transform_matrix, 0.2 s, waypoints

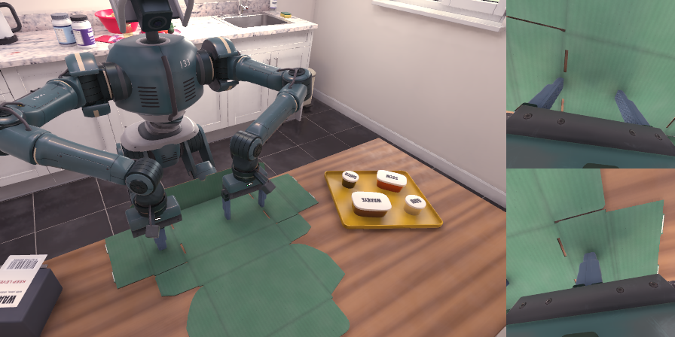R 501 -175 865, 3 0 -100, -2 -100 0, 0. L 493 65 865, 1 0 -100, -4 -100 0, 96. Base. Camera 1015 -241 1473, -67 42 -61, 51 86 3
right matrix: 0.999 -0.017 0.029 0.501 -0.017 -1.000 0.001 -0.175 0.029 -0.002 -1.000 0.865; gripper: 0.000
left matrix: 0.999 -0.035 0.007 0.493 -0.035 -0.999 0.000 0.065 0.007 0.000 -1.000 0.865; gripper: 0.096
base: 0.000 0.000 0.000

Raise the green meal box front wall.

right matrix: 1.000 -0.026 0.011 0.464 -0.026 -1.000 0.002 -0.167 0.011 -0.002 -1.000 0.855
left matrix: 0.998 -0.054 -0.011 0.458 -0.054 -0.999 0.009 0.075 -0.012 -0.008 -1.000 0.856
